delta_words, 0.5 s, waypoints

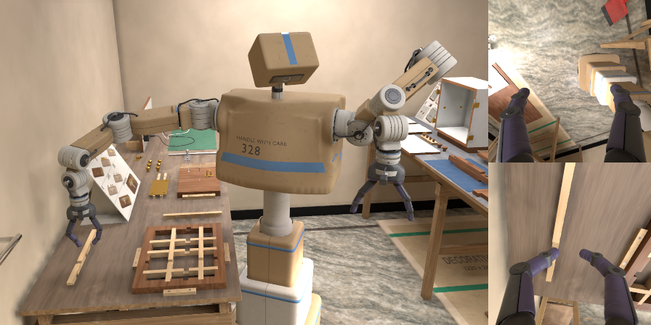R -545 763 1287, 1 100 0, 96 -1 28, 32, tips 0 -25 146, 0 24 146. L 366 539 1050, 0 100 0, -94 0 35, 126, tips 0 75 146, 0 -74 147. Base. Camera 849, 0 35 94, 100 1 0

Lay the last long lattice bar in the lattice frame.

R left 35 down 13 away 18 cw 11 open 1t500501500i500501501 L right 0 B500500500
